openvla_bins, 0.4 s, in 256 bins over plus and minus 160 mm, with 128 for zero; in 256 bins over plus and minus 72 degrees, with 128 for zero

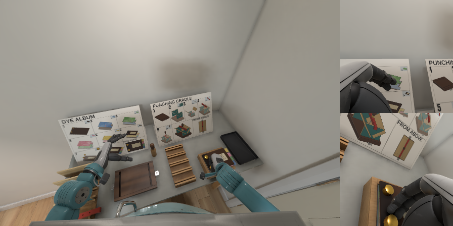R 226 292 611, 1 70 71, 27 -69 67, 23, tips 15 28 124, 24 65 125, 7 67 125. L -202 158 524, 58 7 81, 42 82 -38, 96, tips 15 12 123, 21 -106 124, 4 -106 125. Base. Camera 716, 0 -70 -72

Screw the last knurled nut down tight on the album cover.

127 128 128 127 68 67 69 128 128 128 128 129 128 128 128 128 128 128 128 128 128 128 255 128 128 128 128 128 128 128 128 128 128 128 128
